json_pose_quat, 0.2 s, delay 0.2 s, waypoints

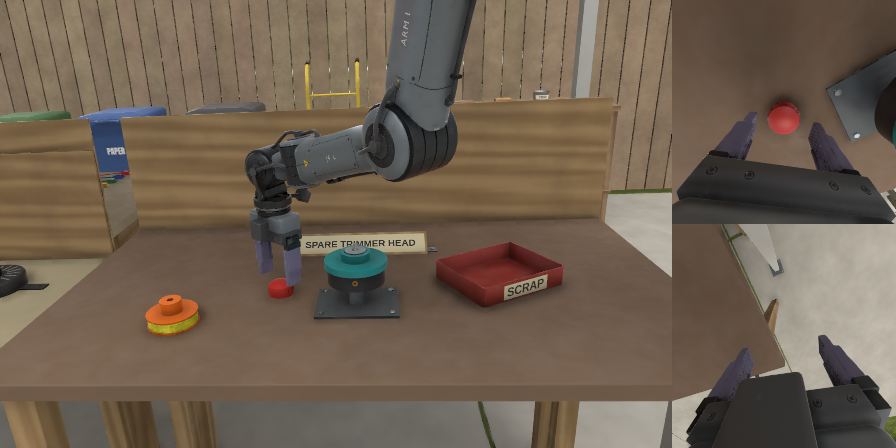R 316 -233 130, 0 0 -100, 0 -100 0, 94. L 331 577 45, 0 0 -100, -53 -85 0, 74. Base. Camera -546 221 467, 91 25 -33, 24 -97 -5
{"right": {"position": [0.316, -0.233, 0.130], "rotation": [0.000, 1.000, 0.000, 0.000], "gripper": 0.094}, "left": {"position": [0.331, 0.577, 0.045], "rotation": [0.002, -0.962, 0.274, 0.000], "gripper": 0.074}, "base": [0.000, 0.000, 0.000]}

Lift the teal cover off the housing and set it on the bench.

{"right": {"position": [0.315, -0.233, 0.130]}, "left": {"position": [0.328, 0.554, 0.137], "rotation": [0.002, -0.961, 0.275, 0.001]}}
